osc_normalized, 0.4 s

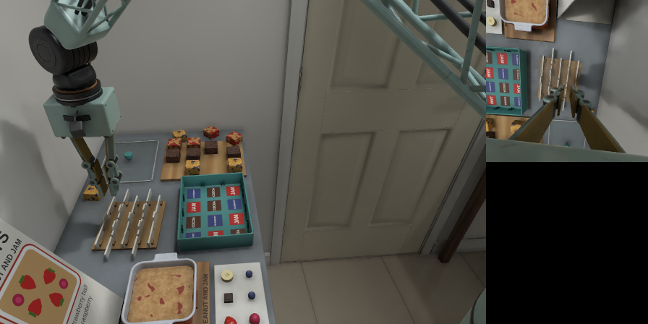R 806 -476 139, 0 0 -100, 100 -5 0, 16. Camera 534 184 677, -7 -80 -59, -100 9 0

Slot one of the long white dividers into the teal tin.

[-0.001, 0.001, -0.161, 0.000, 0.000, 0.000, 0.81]
